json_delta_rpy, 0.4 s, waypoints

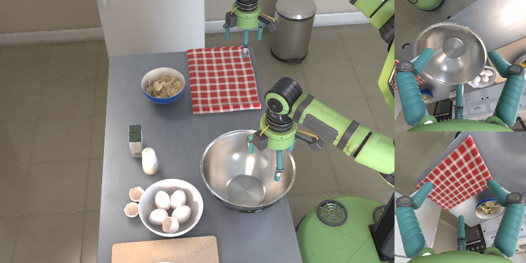R 530 -267 1157, 2 2 -100, 9 100 2, 102. L 524 202 1178, 0 0 -100, 0 100 0, 102. Camera 748 901 2145, -4 -64 -77, -100 8 -2

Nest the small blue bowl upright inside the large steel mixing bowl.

{"right": {"position": {"x": 39.8, "y": 3.9, "z": -11.6}, "rotation": {"roll": 2.9, "pitch": -2.4, "yaw": -18.1}}, "left": {"position": {"x": -34.4, "y": 96.0, "z": -0.3}, "rotation": {"roll": -0.1, "pitch": 0.0, "yaw": 0.0}}}
